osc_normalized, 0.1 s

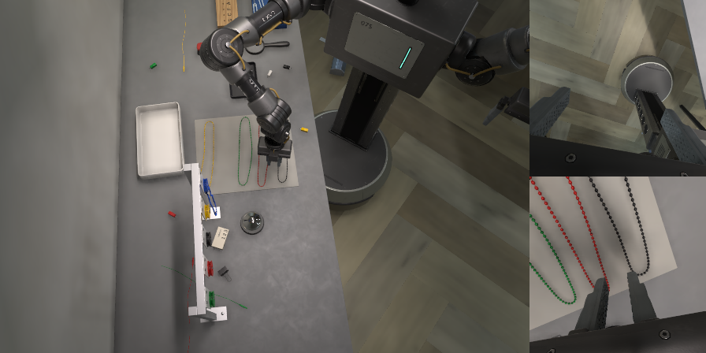R 490 -147 82, 12 7 -99, -40 92 2, 24. L 300 386 549, 0 0 -100, 0 -100 0, 110. Base. Camera 987 115 1412, -30 -18 -93, -52 85 0

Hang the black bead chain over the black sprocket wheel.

[-0.036, 0.005, -0.042, -0.037, 0.049, 0.070, 0.56, 0.000, 0.000, 0.000, 0.000, 0.000, 0.000, -1.00, 0.000, 0.000, 0.000]
